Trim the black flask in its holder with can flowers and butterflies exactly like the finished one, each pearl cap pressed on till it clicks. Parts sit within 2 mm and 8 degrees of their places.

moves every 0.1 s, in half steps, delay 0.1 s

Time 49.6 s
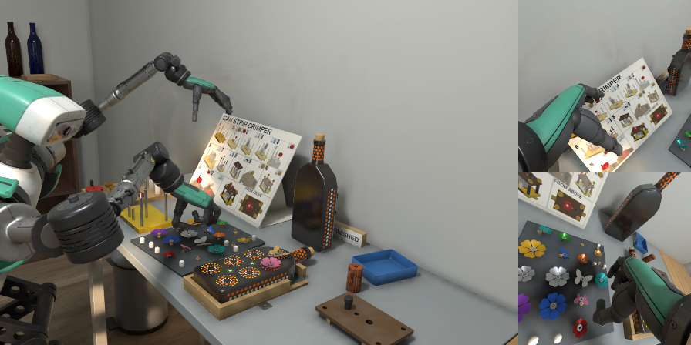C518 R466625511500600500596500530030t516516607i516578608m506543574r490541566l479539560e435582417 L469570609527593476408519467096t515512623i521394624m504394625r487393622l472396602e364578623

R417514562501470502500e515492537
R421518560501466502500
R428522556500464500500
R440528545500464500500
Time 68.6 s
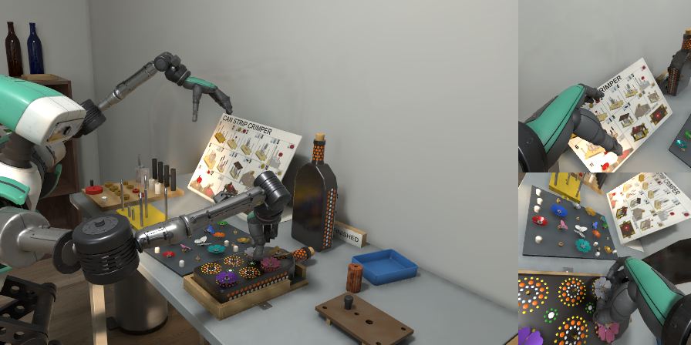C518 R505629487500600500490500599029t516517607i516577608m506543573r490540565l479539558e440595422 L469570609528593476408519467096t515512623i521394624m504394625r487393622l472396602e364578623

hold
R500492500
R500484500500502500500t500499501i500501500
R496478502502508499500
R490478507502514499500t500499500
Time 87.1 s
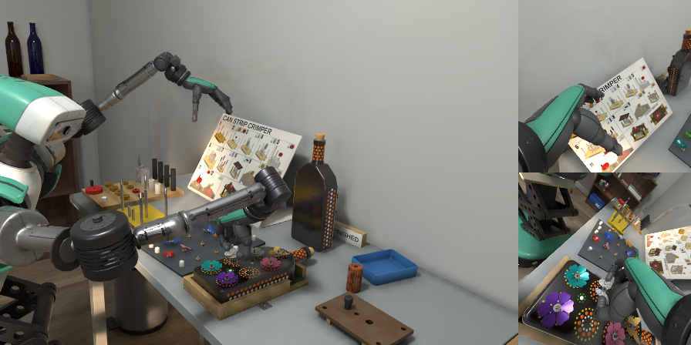C518 R492626478500600500439500579020t517521606i517570608m506544571r490541563l478540556e440593422 L469570609528593476408519467096t515512623i521394624m504394625r487393622l472396602e364578623

R499494498
hold
R500496500
R500498500
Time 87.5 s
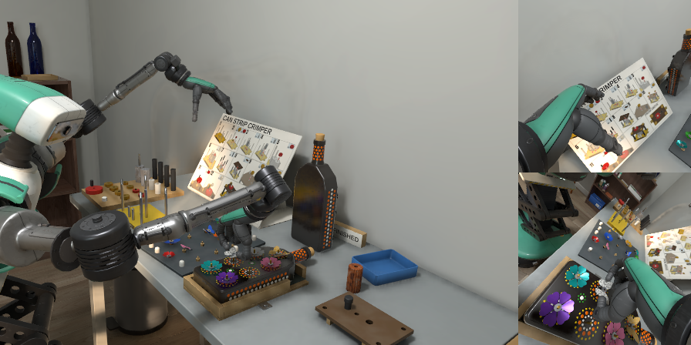C518 R492626478500600500439500579020t517521606i517570608m506544571r490541563l478540556e440593422 L469570609528593476408519467096t515512623i521394624m504394625r487393622l472396602e364578623

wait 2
R500500500
R498502501
hold
R500502500
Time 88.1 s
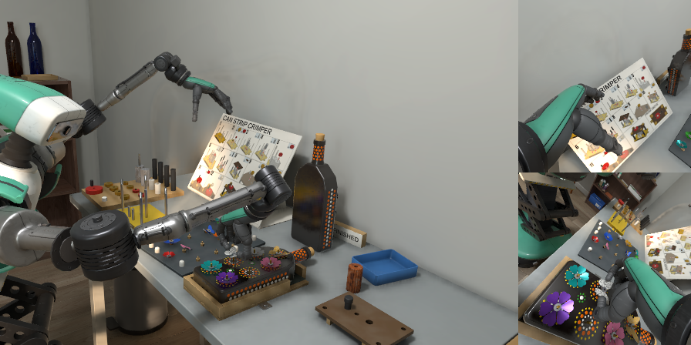C518 R492626478500600500439500579020t517521606i517570608m506544571r490541563l478540556e440593422 L469570609528593476408519467096t515512623i521394624m504394625r487393622l472396602e364578623

R500502500
R500504500
hold
R500502500
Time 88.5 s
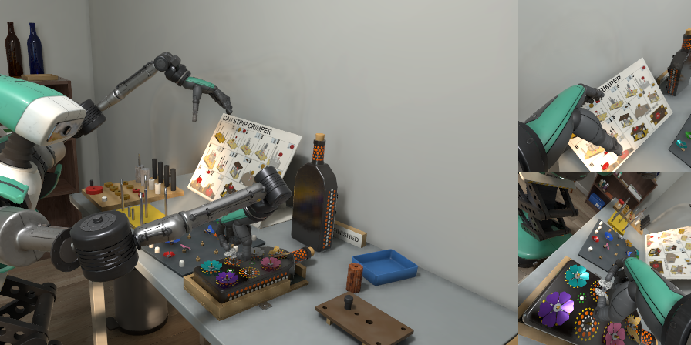C518 R492626478500600500439500579020t517521606i517570608m506544571r490541563l478540556e440593422 L469570609528593476408519467096t515512623i521394624m504394625r487393622l472396602e364578623

hold
hold
R500504500
R500510500
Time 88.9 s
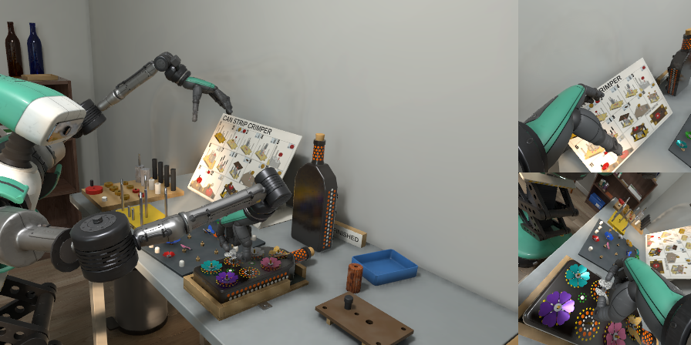C518 R492627478500600500439500579020t517521606i517570608m506544571r490541563l478540556e440593422 L469570609528593476408519467096t515512623i521394624m504394625r487393622l472396602e364578623

R500512500
R500508500t499500500
Ri500499500
Rt500499500i500501500
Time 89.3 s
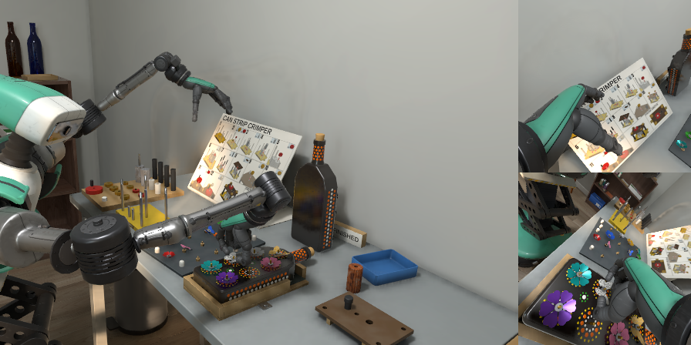C518 R492629478500600500439500579021t517521606i517570608m506544571r490541563l478540556e440594421 L469570609528593476408519467096t515512623i521394624m504394625r487393622l472396602e364578623

Rt500498500i500502500
Rt500498500i500503500
R498500501t499497500i499505500m500500501r500500501l500500501
Rt499499500m500500502r500500502l500500502
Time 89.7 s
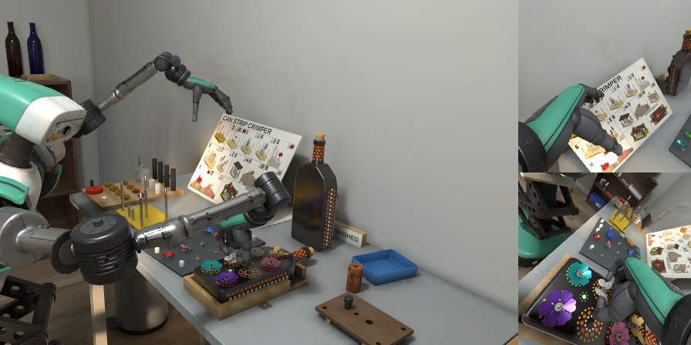C518 R493629478500600500439500579023t517519606i517572608m506544571r490541563l478540556e440594421 L469570609528593476408519467096t515512623i521394624m504394625r487393622l472396602e364578623

Rm500500503l500499502
Rr500500502l500500501
Rl501500501
Rr500499501l501500501
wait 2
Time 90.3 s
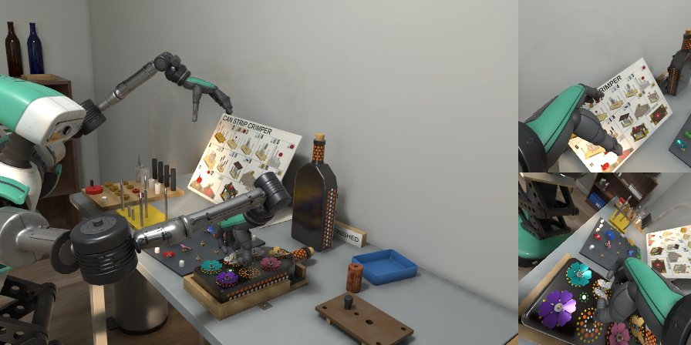C518 R492629478500600500439500579026t516518606i516576608m506543574r490540566l479539559e440594421 L469570609528593476408519467096t515512623i521394624m504394625r487393622l472396602e364578623

R500492500
R498484501t500502501i500497500
R495478507496504502500t501504500i501495500
R486476516492508506500i501495500
R469480536487512509500t501503500i501496500e504480512
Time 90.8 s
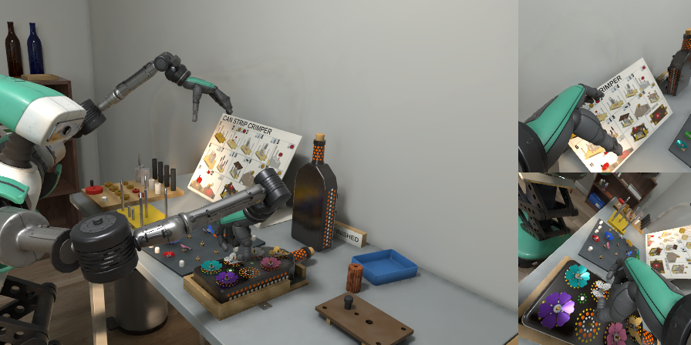C518 R492626479499600499440500580023t516520607i516573608m506543574r490540566l479539559e440593422 L469570609528593476408519467096t515512623i521394624m504394625r487393622l472396602e364578623

R454488554483514511500t500502500i500498500
R442496566483516511500
R436502572483516511500i500498499
R435508575483514511500t500504499i501494498m500500498r500500498l500500499
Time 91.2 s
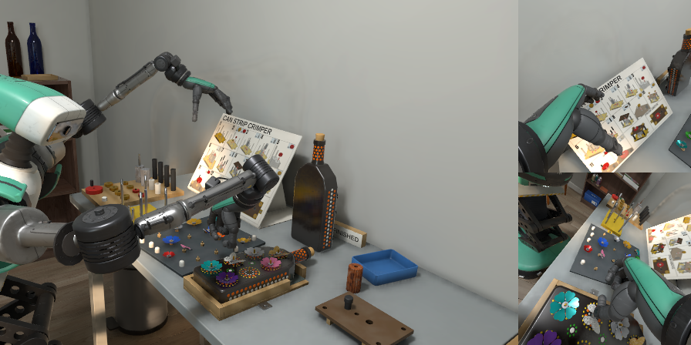C518 R483624489491599488448505585018t517523606i517569608m506543574r490540566l479539559e440591424 L469570609528593476408519467096t515512623i521394624m504394625r487393622l472396602e364578623

R437514574485514510500t500500499i500499500m500500501r500500501l500499500e508492523
R438522571486514512500t500501500i499502501m500500501r500500501l500500501e506492524
R444530566486516512500t500499501i499503501l500500501
R455540553485514510500
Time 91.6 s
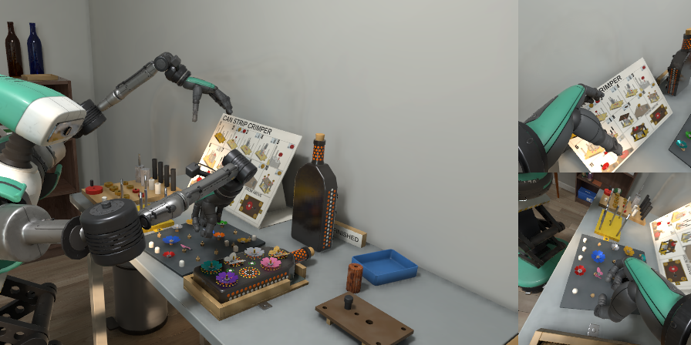C518 R469627504482596478456512589016t517525606i517567607m506543574r490540566l479539559e442589429 L469570609527593476408519467096t515512623i521394624m504394625r487393622l472396602e364578623

R469546536487512509500
R484536517492508506500
R496524505
R500510500
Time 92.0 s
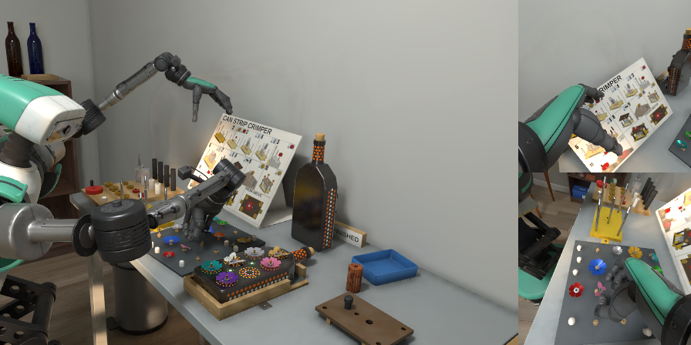C518 R462635512473592470463518591016t517525607i517569608m506543574r490540566l479539560e444592434 L469570609527593476408519467096t515512623i521394624m504394625r487393622l472396602e364578623

R499504498
hold
hold
hold
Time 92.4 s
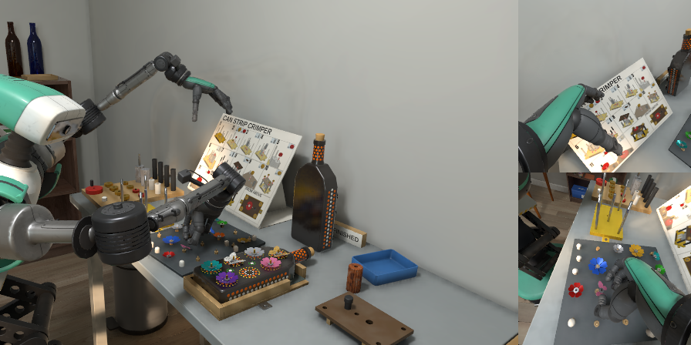C518 R462637512473592471463518591016t517525607i517569608m506543574r490540566l479539560e444592434 L469570609528593476408519467096t515512623i521394624m504394625r487393622l472396602e364578623

R502508499504502503500
R502514499507504505500
R501518497
R499516498
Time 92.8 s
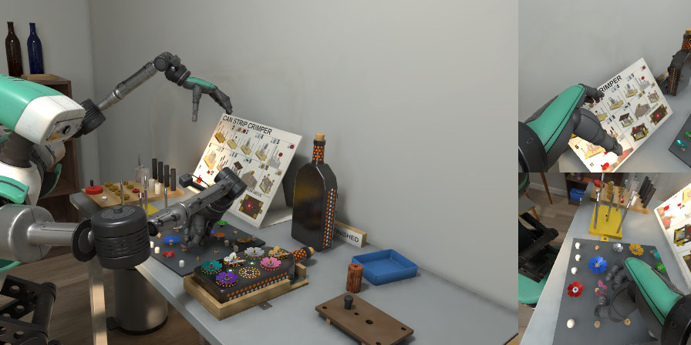C518 R462639512470592474464514592016t517525607i517569608m506543574r490540566l479539560e444594433 L469570609528593476408519467096t515512623i521394624m504394625r487393622l472396602e364578623

R498512501
R498506501
R500502500
hold
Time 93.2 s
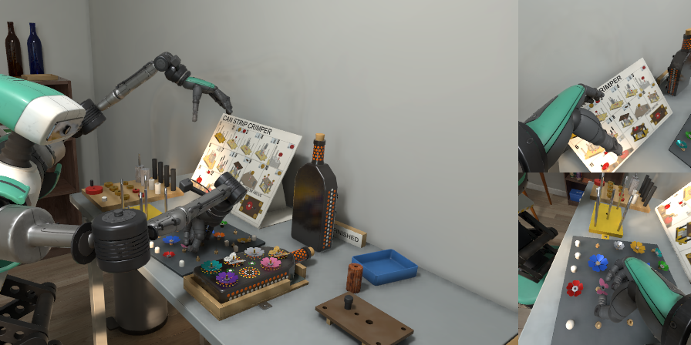C518 R462641512470592474464514592016t517525607i517569608m506543574r490540566l479539560e444595432 L469570609528593476408519467096t515512623i521394624m504394625r487393622l472396602e364578623

R500500500t500503500i500497500
Rt501505500i501495500
Ri501495500
Rt500498500i501495500
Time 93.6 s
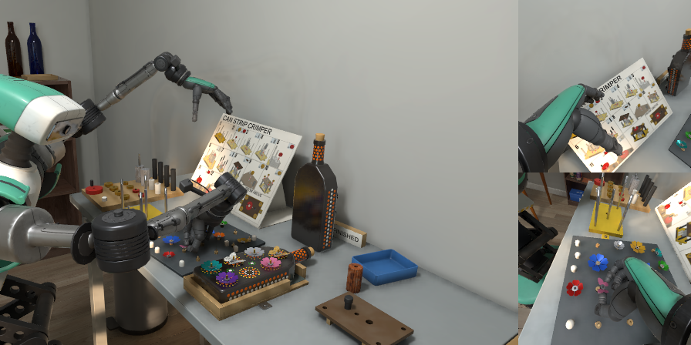C518 R462641512470592474464514592012t517528607i518565608m506543574r490540566l479539560e444595432 L469570609528593476408519467096t515512623i521394624m504394625r487393622l472396602e364578623

Rt500499499i500499499m500500499r500500499l500500499
Rt500500499i500499499m500500498r500500498l500500498
Rm500500497r500500497
Rt500501500l501500498
